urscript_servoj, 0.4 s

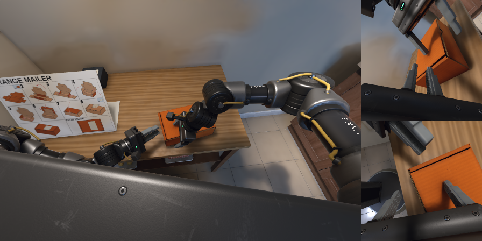R joints 72 9 -97 109 -59 -24 77, 378 66 888, 1 43 -90, 97 22 11, 94. L joints 32 54 -113 125 53 -9 -46, 375 156 910, 72 -66 -19, -33 -9 -94, 19. Torso joints 803. Base. Head 8 60. Camera 116 10 1481, 49 7 -87, 14 -99 0
servoj([1.2488, 0.1513, -1.7002, 1.9076, -1.0281, -0.4132, 1.3363]) # right
rq_move(36) # right
servoj([0.5633, 0.9480, -1.9652, 2.1904, 0.9226, -0.1569, -0.7942]) # left
rq_move(210) # left
set_torso([0.803])
set_base([0.000, 0.000, 0.0000])
set_head([0.1455, 1.0516])

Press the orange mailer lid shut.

servoj([1.2350, 0.1540, -1.7055, 1.8925, -1.0183, -0.4117, 1.3177]) # right
rq_move(37) # right
servoj([0.5637, 0.9474, -1.9649, 2.1896, 0.9221, -0.1574, -0.7931]) # left
set_base([0.000, 0.000, 0.0003])
set_head([0.1431, 1.0510])
